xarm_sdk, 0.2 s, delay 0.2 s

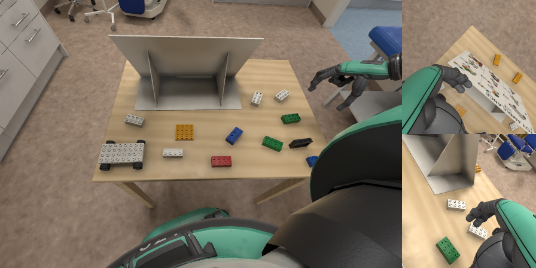R 299 -532 171, -1 16 -99, 96 26 3, 79, tips 15 0 124, 24 94 125, 6 94 125, -10 40 66, -22 39 59. L 548 -76 499, -12 -74 -66, -62 -47 63, 79, tips 15 0 124, 24 -94 125, 6 -94 125, -10 -40 66, -22 -39 59. Base. Head -23 52. Camera 125 -30 530, 45 -24 -86, -39 -92 5
right.set_servo_cartesian([298.8, -531.8, 170.5, 178.4, -8.9, 105.5])
right.set_gripper_position(698)
right.move_thumb(15.0, 0.1, 124.2)
right.move_index(23.6, 94.1, 125.2)
right.move_middle(6.0, 93.7, 125.3)
right.move_ring(-10.1, 40.2, 65.8)
right.move_little(-21.7, 39.0, 59.4)
left.set_servo_cartesian([547.8, -75.8, 498.7, 136.7, -24.0, -32.2])
left.set_gripper_position(695)
left.move_thumb(14.9, -0.1, 124.2)
left.move_index(23.5, -93.6, 125.1)
left.move_middle(5.8, -93.6, 125.3)
left.move_ring(-10.1, -40.4, 65.9)
left.move_little(-21.7, -39.0, 59.5)
base.move(0.0, 0.0, 0.0)
head.move(-23.1, 52.1)

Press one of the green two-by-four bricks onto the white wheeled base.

right.set_servo_cartesian([306.3, -533.1, 149.3, 178.8, 0.5, 120.4])
right.set_gripper_position(699)
right.move_thumb(15.1, -0.2, 124.1)
right.move_index(23.5, 93.7, 125.0)
right.move_middle(6.0, 93.9, 125.3)
right.move_little(-20.8, 38.6, 59.5)
left.set_servo_cartesian([547.7, -75.7, 498.6, 136.7, -24.0, -32.2])
left.set_gripper_position(699)
left.move_thumb(15.1, 0.2, 124.1)
left.move_index(23.5, -93.7, 125.0)
left.move_middle(5.8, -93.8, 125.3)
left.move_little(-20.8, -38.6, 59.5)
